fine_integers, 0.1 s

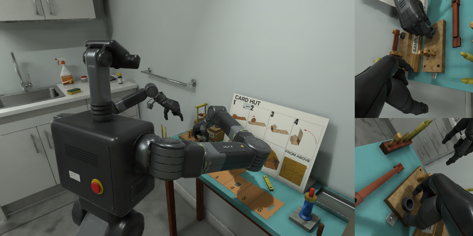R 571 -93 40, 23 -3 -97, 16 99 0, 29, tips 15 17 124, 15 79 126, 7 44 74, -10 40 66, -21 39 60. L 613 100 113, 35 10 -93, -26 96 0, 54, tips 15 0 125, 15 -93 126, 6 -43 74, -10 -40 66, -21 -39 59. Base. Camera -357 -504 623, 78 47 -41, 50 -87 -5
57078,-9271,4009,2338,28950,-220,2925,1538,1703,12428,1459,7900,12582,663,4356,7400,-951,3984,6564,-2090,3881,5994,61323,10033,11258,-3666,27514,749,5358,1533,34,12476,1539,-9311,12556,623,-4336,7426,-976,-3979,6612,-2116,-3922,5947,0,0,0

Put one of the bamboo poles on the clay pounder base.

57009,-9347,5863,3511,29315,103,2783,1561,1706,12433,1496,7702,12585,664,4358,7412,-956,4004,6545,-2065,3872,5990,57813,9698,13141,-3374,27067,727,3948,1532,-1015,12473,1539,-8161,12552,599,-4331,7423,-981,-3990,6636,-2059,-3935,5947,-13,-7,-1
